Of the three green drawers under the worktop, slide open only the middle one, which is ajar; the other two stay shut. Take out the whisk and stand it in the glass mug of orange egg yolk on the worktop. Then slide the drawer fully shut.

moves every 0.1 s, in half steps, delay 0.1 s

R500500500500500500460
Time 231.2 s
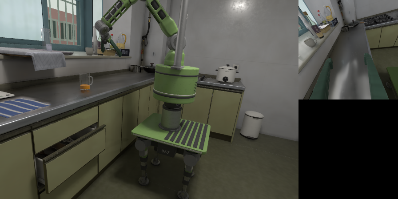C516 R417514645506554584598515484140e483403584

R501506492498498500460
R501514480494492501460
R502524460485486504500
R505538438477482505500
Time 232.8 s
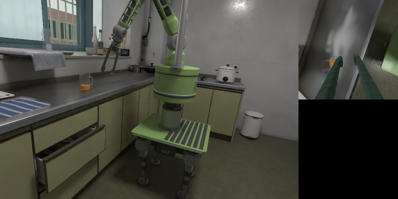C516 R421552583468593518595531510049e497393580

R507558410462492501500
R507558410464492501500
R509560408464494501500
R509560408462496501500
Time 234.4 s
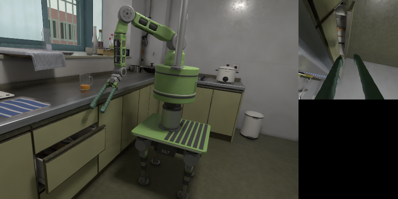C516 R422605506468568434595524478049e455452563

R467582451485518494500
R462584456487522492500
R458584466489524492500
R458580472491524491500
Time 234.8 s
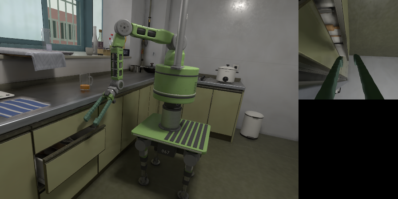C516 R415622496462563432591515462049e453474555

R465566479493520493500
R476544486497516495500
R487524494
hold
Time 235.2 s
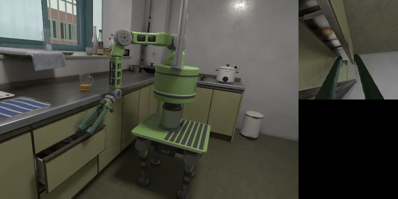C516 R409632493457562434587509452049e454485551

R498502502500502500500
hold
R500502500
R497510495
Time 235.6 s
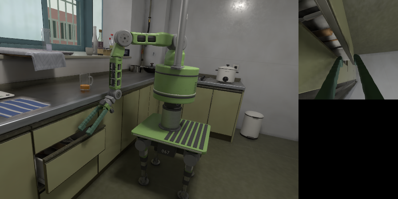C516 R409633493457562434587509451049e454486551

R488524486500500502500
R485538480
R487546478
R491542481
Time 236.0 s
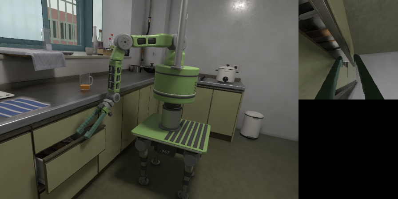C516 R406640489457562434587510452049e456494550

R492536483
R494528487
R497518492
R499508496
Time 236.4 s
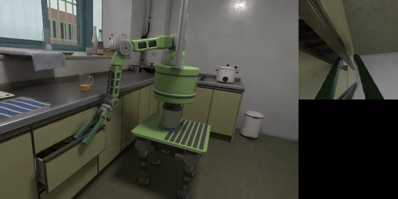C516 R405647486457562434587510452049e458501548

hold
hold
R500500500500500500460
R500500500500500500460
R500500500500500500460
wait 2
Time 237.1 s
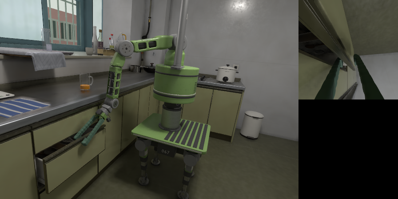C516 R405647486456562434587510452047e458501548

R500500500500500500460
R500500500500500500460
hold
hold
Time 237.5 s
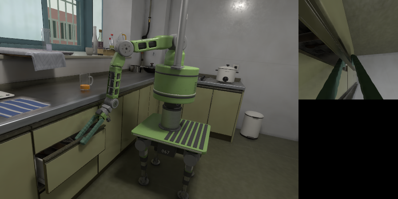C516 R404647486457562434587510452024e458501548

hold
hold
hold
hold
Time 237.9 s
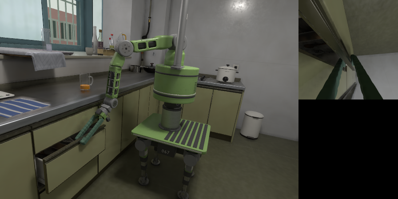C516 R405647486459562433588509454022e457501549

hold
R506500499
R513500496500506500500
R526500489500508498500
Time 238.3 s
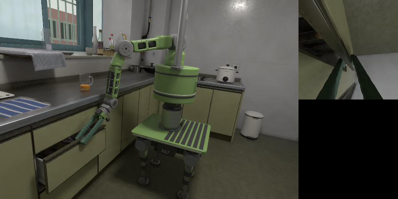C516 R406647485459562433588509454021e457501549

R536500485500508498500
R549500481501508496500
R560500476501508494500
R573500470501508494500
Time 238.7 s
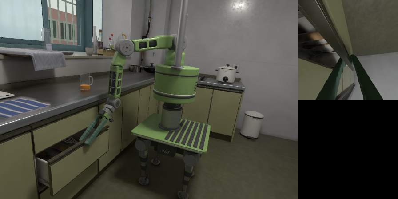C516 R416647481461563433589506454021e460499543

R579500467501506494500
R581500467503506494500
R582500465503506494500
R584500465503506496500
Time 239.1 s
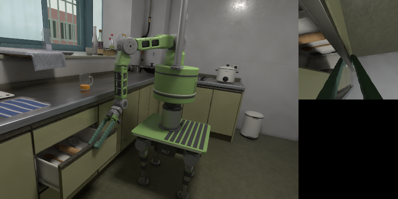C516 R433647474465565433589502455021e466497532

R584498465505504497500
R582498465505502497500
R582498465504502499500
R584498465504502499500
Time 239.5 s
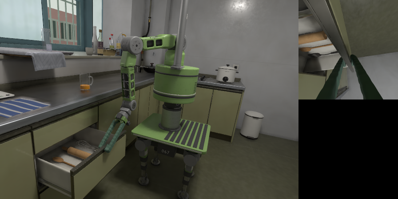C516 R451647467467566433590501457020e476496520

R582498465504500499500
R575498468504498501500
R567498471502498500500
R554498475502498500500
